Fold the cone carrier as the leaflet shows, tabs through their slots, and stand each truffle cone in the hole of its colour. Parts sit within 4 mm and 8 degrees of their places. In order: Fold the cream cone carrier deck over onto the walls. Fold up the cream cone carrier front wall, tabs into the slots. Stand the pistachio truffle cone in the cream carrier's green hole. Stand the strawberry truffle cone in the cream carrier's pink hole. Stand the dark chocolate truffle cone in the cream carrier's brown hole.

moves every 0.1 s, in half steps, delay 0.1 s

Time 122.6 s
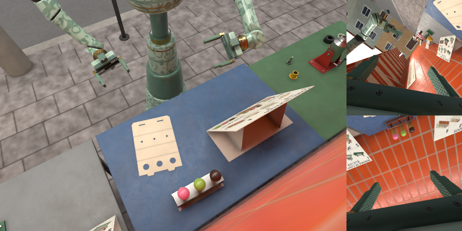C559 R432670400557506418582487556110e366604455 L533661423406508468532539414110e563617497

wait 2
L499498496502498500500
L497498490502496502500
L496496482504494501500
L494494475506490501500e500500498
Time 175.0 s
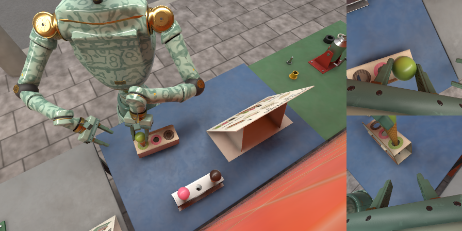C559 R419718350567573489485500401055e323685398 L456713346493593464401498516047e517688402

L500522502
hold
L500500502
hold
hold
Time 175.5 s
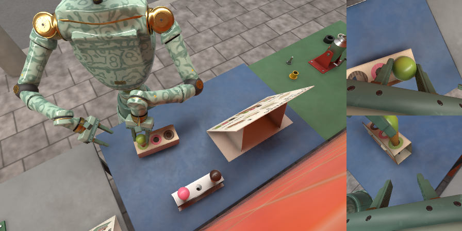C559 R419718350567573489485500401055e323685398 L456716346493593463401498516047e516690403

hold
L498504502
L496512503
L496516503
L500512500
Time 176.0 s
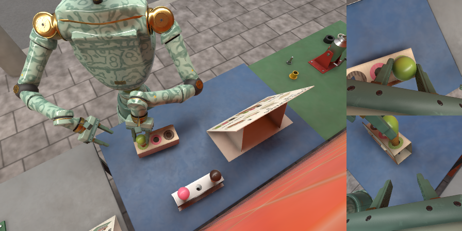C559 R419718350567573489485500401055e323685398 L455719346493593463401498516047e516691404

L500506500
L500502502500500500507
L500500502
hold
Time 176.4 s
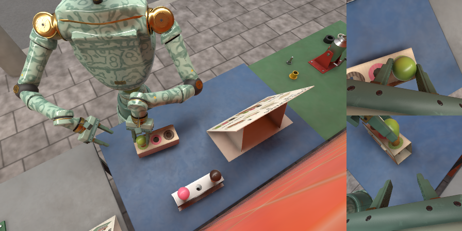C559 R419718350567573489485500401055e323685398 L456720346493593463401499516054e516692405

hold
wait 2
L501474510
L504448518500500500507
L516434510498494500500
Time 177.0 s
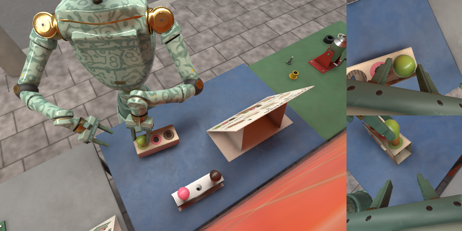C559 R419718350567573490485500401055e323685398 L456716347493593463401498516054e517691404

L529436494498490500500
L547458461500488498500
L563482429500488498500e507486495
L571496413498490500500
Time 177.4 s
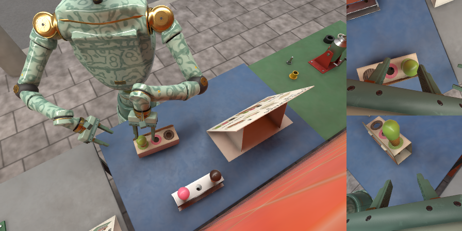C559 R419718350567573489485500401055e323685398 L466705340496592462400499507061e521683400

L571498413498492500500
L573498413496490499500
L573498413496490499500
L571498413496490499500
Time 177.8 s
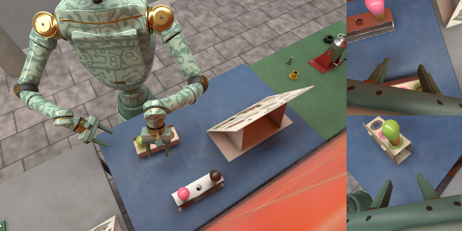C559 R419718350567573489485500401055e323685398 L479705323499592461400499501061e521681398

L569496414496490499500
L569498416496490499500
L567498420496490499500
L559498429496492499500
